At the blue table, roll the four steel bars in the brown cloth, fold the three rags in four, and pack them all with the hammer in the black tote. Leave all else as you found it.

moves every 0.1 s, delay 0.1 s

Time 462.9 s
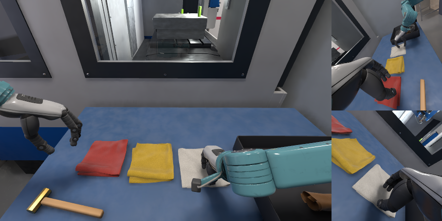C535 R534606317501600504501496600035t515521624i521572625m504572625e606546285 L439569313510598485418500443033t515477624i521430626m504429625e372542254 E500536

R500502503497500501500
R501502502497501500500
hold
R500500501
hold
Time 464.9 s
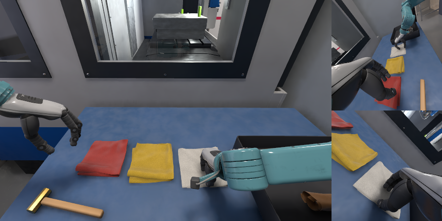C535 R534611318500600500500500600035t515521624i521572625m504572625e606549285 L439569313510598485418500443033t515477624i521430626m504429625e372542254 E500536

R500502500
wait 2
Rt500502500i500498500m500497500
R500502500t500504500i500496500m500495500
Rt500504500
R500503500t500504500i500496500m500495500
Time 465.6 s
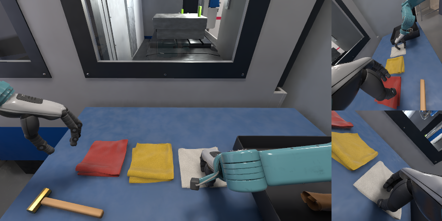C535 R534612319500600501500499600030t515524624i521569625m504569625e606549285 L439569313510598485418500443033t515477624i521430626m504429625e372542255 E500536

Rt500504500i500496500m500495500
R500503499i500496500m500495500
Rt500504500i500496500m500495500
Rt500504500i500496500m500495500
Rt500505500i500495500m500495500
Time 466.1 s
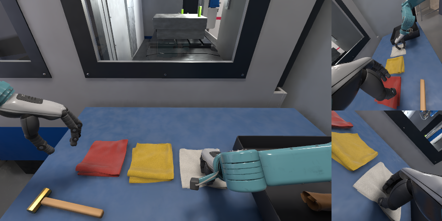C535 R534612319500600501500499600022t515527624i521565625m504563625e606549285 L439569313510598485418500443033t515477624i521430626m504429625e372542255 E500536

R501504499t500506500i500495500m500495500
Rt500506500i500495500m500495500
Rt500507500i501494500m500495500
R500503499t500508499i501494500m500495500
Rt500509499i500493500m500495500
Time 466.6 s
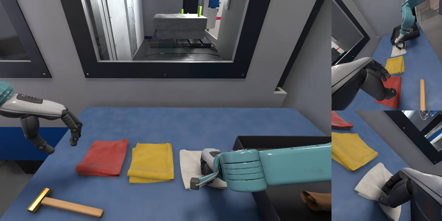C535 R534611319500600501500499600011t515531625i521559626m504556626e606549285 L439569313510598485418500443033t515477624i521430626m504429625e372542255 E500536

Rt501508499i500493499m500495500
Rt501507500i500492499m500494500
Rt500506499i500492498m500494499
Rt501504499i500495499m500498499
Rt502516495i499491496m501494497
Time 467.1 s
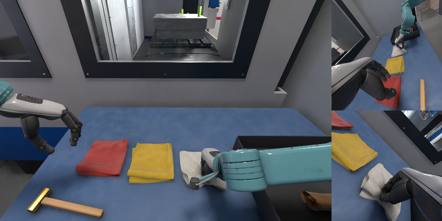C535 R534611319500600501500499600000t515536625i522551626m504551626e606549285 L439569313510598485418500443033t515477624i521430626m504429625e372542255 E500536

R501503499t503527489i498484493m501491495
Rt504535484i497479490m501487494
hold
hold
R500504499
hold
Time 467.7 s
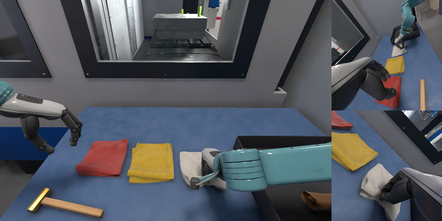C535 R534611319500600501500499600000t514537625i521550626m505551626e606549285 L439569313510598486418500443033t515477624i521430626m504429625e372542255 E500536

Rm500488493
R501504499
hold
hold
hold
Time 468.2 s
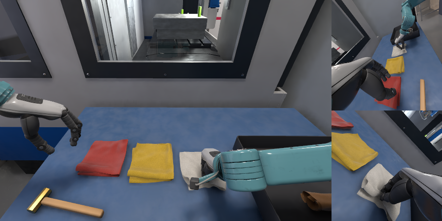C535 R534611318500600501500499600000t514537625i521550626m504551626e606549285 L439569313510598485418500443033t515477624i521430626m504429625e372542255 E500536

Rt505535484
hold
hold
hold
hold
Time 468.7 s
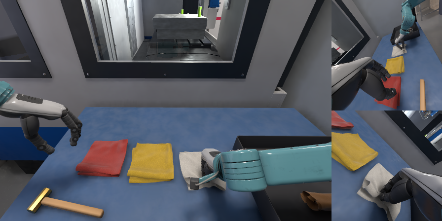C535 R534611319500600501500499600000t513537625i521549625m504551626e606549285 L439569313510598485418500443033t515477624i521430626m504429625e372542255 E500536

hold
R501499501
R501497501
R501494501
R502490502
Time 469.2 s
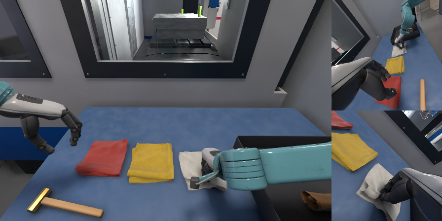C535 R534610319500600500500500600000t512537625i521549625m504551626e606549285 L439569313510598485418500443033t515477624i521430626m504429625e372542255 E500536

R502486504499500500500
R501483504
R501484503
R501487503
R501490502
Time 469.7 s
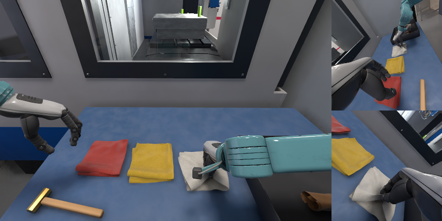C535 R535603320500600500500500600000t511537625i521548625m504551626e607545284 L439569313510598485418500443033t515477624i521430626m504429625e372542255 E500536

R501493501
R501496501
hold
hold
hold
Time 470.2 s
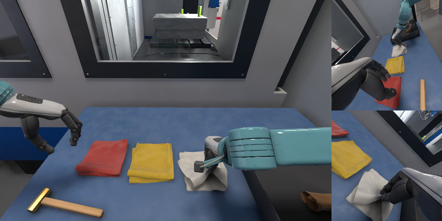C535 R535601320500600500500500600000t510538625i521546624m504551626e607544284 L439569313510598485418500443033t515477624i521430626m504429625e372542255 E500536

hold
hold
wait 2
R499503499
R498507497
R498511495
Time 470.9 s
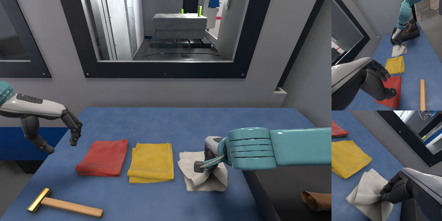C535 R535601320500600500500500600000t510539625i521546624m504552626e607545284 L439569313510598485418500443033t515477624i521430626m504429625e372542254 E500536

R498514493e496504502
R497515493e497506502
R497513495e497508501
R498512496e497508501
R500511497501501500500e499506500
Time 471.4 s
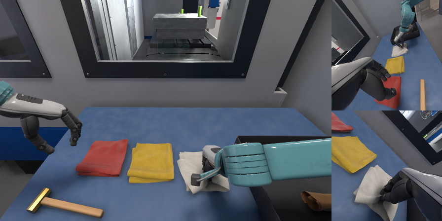C535 R534608317500600500500500600000t510539625i521546624m504552626e606548285 L439569313510598485418500443033t515477624i521430626m504429625e372542255 E500536

R500509498
R500505499
hold
hold
R500502500t508529487i498487493m501490494
Rt506510495i500503499m500503498
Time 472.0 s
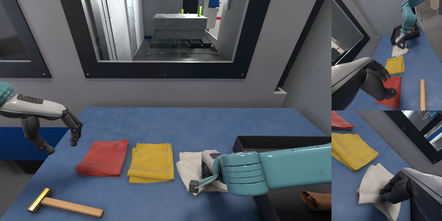C535 R534611317500600501501499600000t510539625i521546624m504552626e605549285 L439569313510598485418500443033t515477624i521430626m504429625e372542255 E500536

Rt505487500i500519502m499517499
Rt505479500i500527501m499521499
Rt505476500i499525500m500519500
Rt502481499i500514499m500509500
Rt500495500i500505500
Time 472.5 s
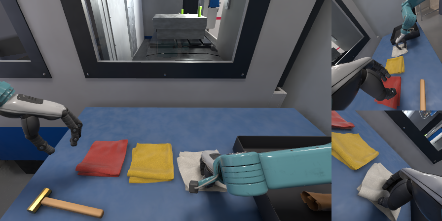C535 R533612317500600500501500600038t516520624i521573625m504573625e605550285 L439569313510598485418500443033t515477624i521430626m504429625e372542255 E500536

Rt499501501
Rt499504501i500499501
hold
hold
hold
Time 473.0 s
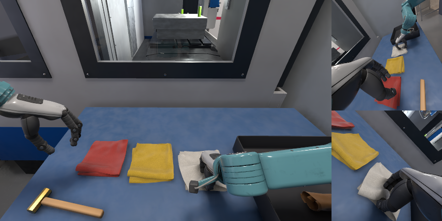C535 R534612317500600501501499600040t515519625i521574626m504574625e605550285 L439569313510598485418500443033t515477624i521430626m504429625e372542255 E500536

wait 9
R500501500
hold
R500502500
hold
hold
Rt500498500i500503500m500503501
R500501501t500492500i500510500m500510501
R500501502t500487500i500517499m500517500
R500501504t500483500i500524498m500524499
R500501504i500521497m500522498
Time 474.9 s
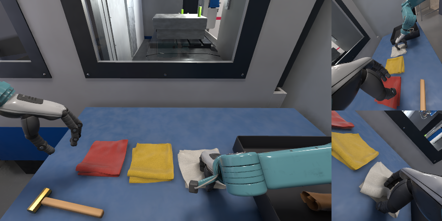C535 R534612317500600501501499600062t515510625i521586625m504586625e605550285 L439569313510598485418500443033t515477624i521430626m504429625e372542255 E500536

R500501504i500510499m501516498
R500501503i500498501
R500500503i500493502m500502500
R500500503m500498501
R500501504i500495501m500492502
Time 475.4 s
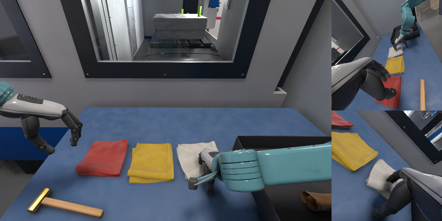C535 R534612319500600501501499600086t515500625i521597625m504605623e605550285 L439569313510598485418500443033t515477624i521430626m504429625e372542255 E500536

R500502504m500491502
R500502503m500491501
R500502503i500499500m500492501
R500502503m500493501
R500502502i500501500m499494501
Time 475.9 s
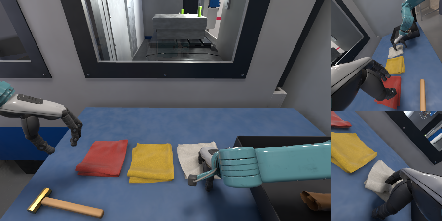C535 R534612321500600501501499600079t515500625i521592626m504596625e605550285 L439569313510598485418500443033t515477624i521430626m504429625e372542255 E500536

R500502501m499495500
Ri500502500
Rm500497500
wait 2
Rm500499501
R501503499i500501500
R501504499500499501500
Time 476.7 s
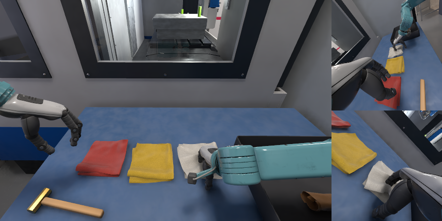C535 R534612322500600501501499600079t515500625i521594626m504593625e605550285 L439569313510598485418500443033t515477624i521430626m504429625e372542255 E500536

Rm500499500
R500505499i500501499m501500500
R500505499499500500500
hold
Rm500501501
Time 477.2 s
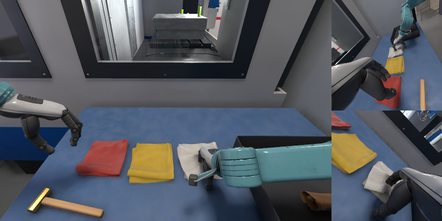C535 R534612322500600503500497600079t515500625i521595625m504593625e605550285 L439569313510598485418500443033t515477624i521430626m504429625e372542255 E500536

Ri500500501
Rm500501501
Rm501502501
hold
Rt500499500
R500504500499500500500t500504499i500496499m500494500
R500504502t500510500i500490500m500488500
R500504503499500500500t500511500i500489500m500488500
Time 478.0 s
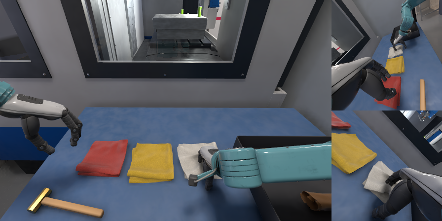C535 R534612323500600503500497600073t515502624i521590625m504590625e605550285 L439569313510598485418500443033t515477624i521430626m504429625e372543255 E500536

R501504503500500500500t500513500i500488500m500488500
R501505503t500512500i500489500m500488500
R501505504500500500500t500511500i500488500m500488500
R501505504501500500500t500511500i500489500m500495500
R501505504t500511500i500494500m500495500
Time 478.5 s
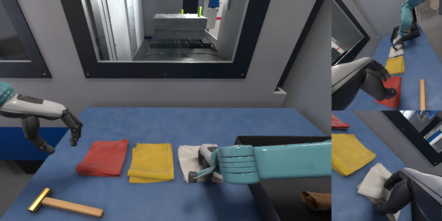C535 R533612325500600504500496600044t515514624i521573626m504572625e605551285 L439569313510598485418500443033t515477624i521430626m504429625e372543255 E500536

R501505504t501503500i500499500m500500501
R501505505501501500500t501511498i500492498m500496499
R501504505502501500500t502523495i500485496m500492498
R501504505t503532492i499480494m500489497
R500503504502500499500t502524494m500490498
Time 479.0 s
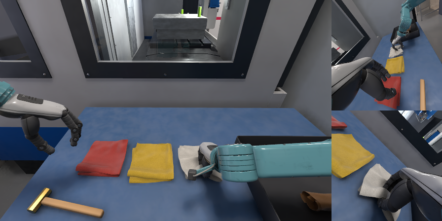C535 R534613327499600506501494600007t516537620i520556622m504562623e605551285 L439569313510598485418500443033t515477624i521430626m504429625e372542254 E500536

R500503504t501509498i500493499
R500503503501500500500t500501501i500497501m500497501
R500504502t500498501i500498501
Rt500498501i500499501m500498501
Rt500498501i500500501m500499501
Rt500497501i501502501
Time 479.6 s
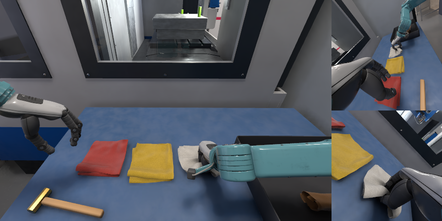C535 R534612328500600508501492600007t516534623i521554623m504557624e604551285 L439569313510598485418500443033t515477624i521430626m504429625e372543255 E500536

Ri501502501m500500501
Rt499497501
Rt500503499i500498500m500498500
Rt501513497i499492498m500495499
R500504498t502523491i499486494m500492497
Rt502523491i499485494m501492497
Rt502523490i499484493m501491497
hold
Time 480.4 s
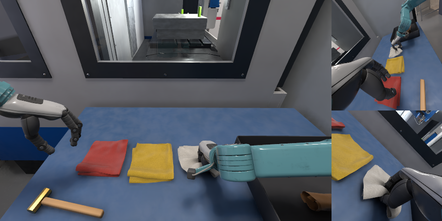C535 R534612328500600508501492600003t516536623i522552624m505554624e604551285 L439569313510598485418500443033t515477624i521430626m504429625e372543255 E500536

R500504499t502524490i497484493m500491497
Rt502525489m500491496
Rt502526489m500491496
Ri495485493m500491496
hold
Rt502527489i495484493m500491496
hold
R500500500500500500500t502528488i496483492m501491496
R501500500t503529488m501490496
R502498501499500499500t503529488i497482491
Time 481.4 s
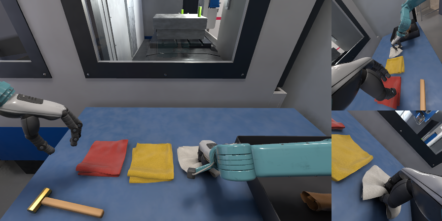C535 R534611328499600508501492600001t516535624i521550625m504551624e605551285 L439569313510598485418500443033t515477624i521430626m504429625e372542255 E500536

R502493502
R502486505t503530487i498481491m502490495
R502480508
R503476511501499500500
R504473512
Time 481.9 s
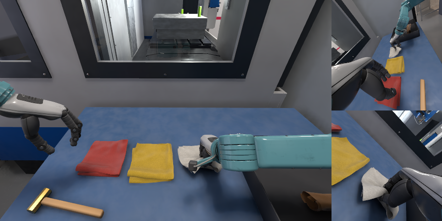C535 R535605331500600507501493600001t516534624i521550625m506551625e606547285 L439569313510598485418500443033t515477624i521430626m504429625e372542255 E500536

R505474512500500500500i498481491e502483499
R505477512
R503481510
R502486507
R501491504m499490495
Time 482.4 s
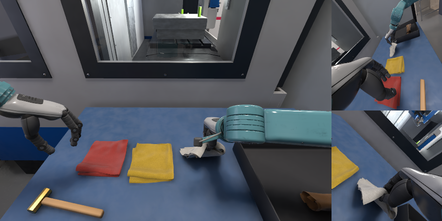C535 R537593337500600508500492600001t515534624i521550625m506551625e606540285 L439569313510598485418500443033t515477624i521430626m504429625e372543255 E500536

hold
hold
Rt504531487i498481491m500489495
hold
R500500500t504532486i498480490
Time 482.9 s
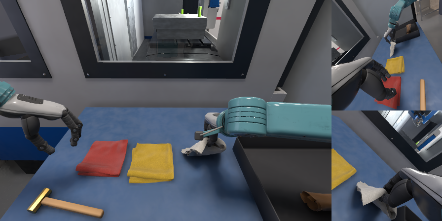C535 R537591338500600508500492600000t515534624i521549625m502549625e606540285 L439569313510598485418500443033t515477624i521430626m504429625e372542255 E500536

Rt504533486m503490495
Ri497480490
hold
Rt504534486
R501496501
R503490502m503489494
R505482503i497479489
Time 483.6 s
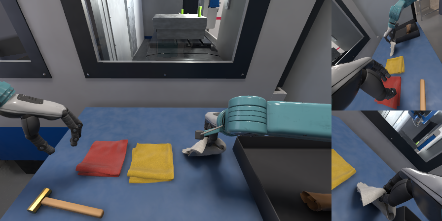C535 R537590338500600508500492600000t515534625i521549625m503549626e607539284 L439569313510598485418500443033t515477624i521430626m504429625e372542255 E500536

R507476503
R511471504t503534485
R516468505501500500500e510483490
R522470505
R527475504
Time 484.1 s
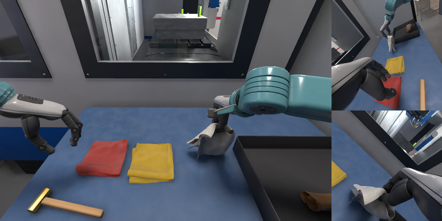C535 R545575340500600509500491600001t516534625i522549625m508550626e611532280 L439569313510598485418500443033t515477624i521430626m504429625e372543255 E500536

R534482504
R539488503
R542492502
R543495502
R544498501
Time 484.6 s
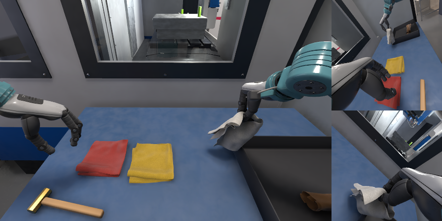C535 R567568342500600509500491600001t516534625i522549625m508550626e622533268 L439569313510598485418500443033t515477624i521430626m504429625e372543255 E500536

R545499500e518503473
R545500500e516504474
R544500500e514504475
R544501500
R544501500
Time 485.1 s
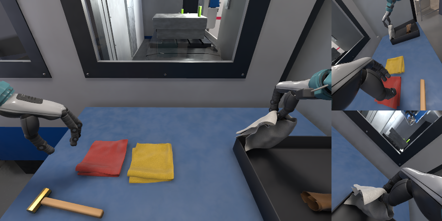C535 R589568341500600509500491600001t516534625i522549625m508550626e631535254 L439569313510598485418500443033t515477624i521430626m504429625e372542254 E500536

R545501500
R545501500
R544501500
R544501500
R544502500
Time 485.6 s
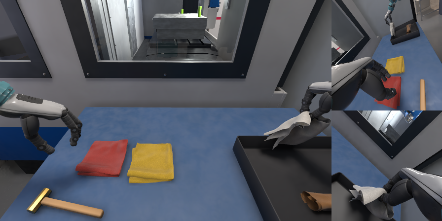C535 R612569341500600509500491600001t516534625i522549625m508550626e634538245 L439569313510598485418500443033t515477624i521430626m504429625e372542254 E500536

R543505500
R542509500
R541512500
R537514500
R530513500
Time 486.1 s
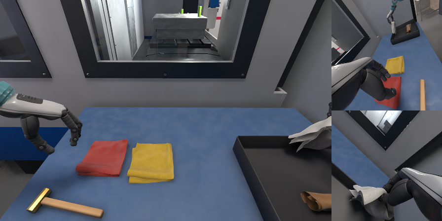C535 R636574341500600509500491600001t516534625i522549625m508550626e635539242 L439569313510598485418500443033t515477624i521430626m504429625e372542254 E500536

R522512500
R516509500
R510506500
hold
hold
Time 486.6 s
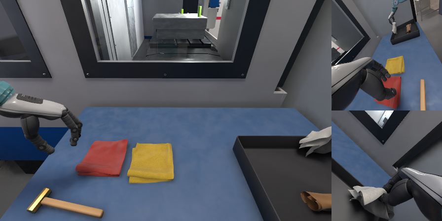C535 R642578341500600509500491600001t516534625i522549625m508550626e635540242 L439569313510598485418500443033t515477624i521430626m504429625e372542254 E500536

hold
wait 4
R499499504
R499499509e498494509
R499498515e495496514
R499497518500501500500e494497518
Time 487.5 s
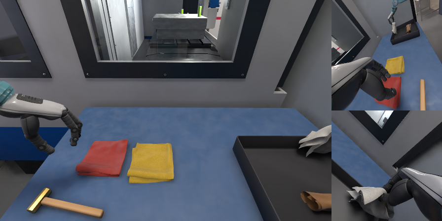C535 R641577344500600509500491600001t516534625i522549625m508550626e634539246 L439569313510598485418500443033t515477624i521430626m504429625e372542254 E500536

R498503517
R498505513
R499509504
R499510495
R500510487
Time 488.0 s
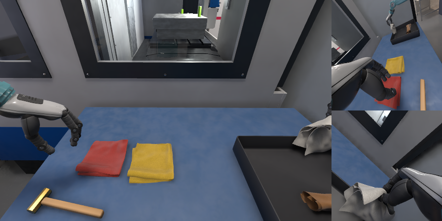C535 R641580349500600508501492600001t516534625i522549625m508550626e633540250 L439569313510598485418500443033t515477624i521430626m504429625e372542255 E500536

R500508482
R500508480
R500508480
R500509481
R500510482
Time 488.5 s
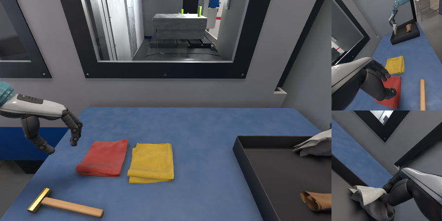C535 R641584340501600509501491600001t516534625i522549625m508550626e636541239 L439569313510598485418500443033t515477624i521430626m504429625e372542255 E500536

R500512483
R500513483
R500513484
R500514484
R500515485
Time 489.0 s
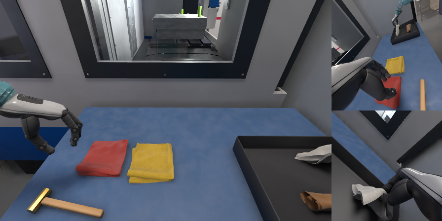C535 R640591331500600509501491600001t516534625i522549625m508550626e637542230 L439569313510598485418500443033t515477624i521430626m504429625e372542255 E500536

R500515486
R500516486
R500516486
R500516487
R500516488
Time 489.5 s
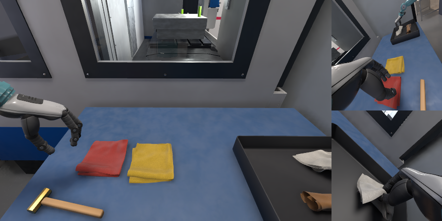C535 R640599323500600509501491600001t516534625i522549625m508550626e637542224 L439569313510598485418500443033t515477624i521430626m504429625e372542255 E500536

R500518488
R500518489
R500515492
R500511495
R500505497
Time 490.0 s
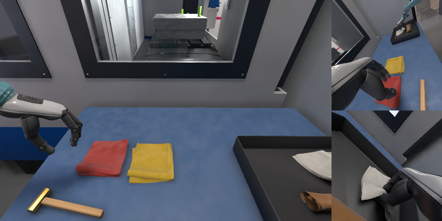C535 R640608318500600509501491600001t516534625i522549625m508550626e637542221 L439569313510598485418500443033t515477624i521430626m504429625e372542255 E500536

hold
hold
hold
Rt502530487i497484492m497490494
R500500499t500510496i499504500m497505499
Rt499486500i500524502m498520501
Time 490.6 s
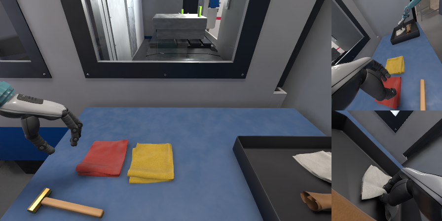C535 R640608318500600509501491600001t516534625i522549625m505550626e637542221 L439569313510598485418500443033t515477624i521430626m504429625e372543255 E500536

R500499499t499478500i500529501m500529500
R500499498t499474500i499527499m500525499
Rt500486499i499514498
R500499498t500495500i499505499
hold
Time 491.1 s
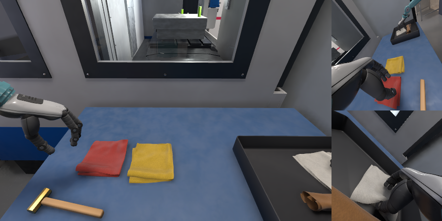C535 R640608317500600509501491600054t515512624i521581625m504581625e637542220 L439569313510598485418500443033t515477624i521430626m504429625e372542255 E500536

R500498499t500501500
R500498499
R500499498500499500500
R500499498
hold
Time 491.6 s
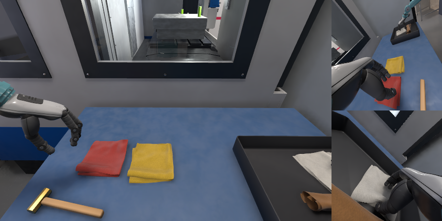C535 R640607316500600508500492600054t515513624i521582625m504581625e637542219 L439569313510598485418500443033t515477624i521430626m504429625e372542255 E500536

hold
hold
R500497500
R500494500
R499490500e501503497
R499487500
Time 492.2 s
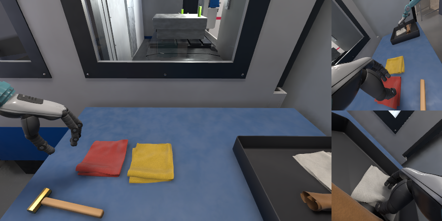C535 R640605316500600509500491600054t515513624i521582625m504581625e637542218 L439569313510598485418500443033t515477624i521430626m504429625e372543255 E500536

R499482501
R497479501
R494478501500501501500
R492477502
R489475504
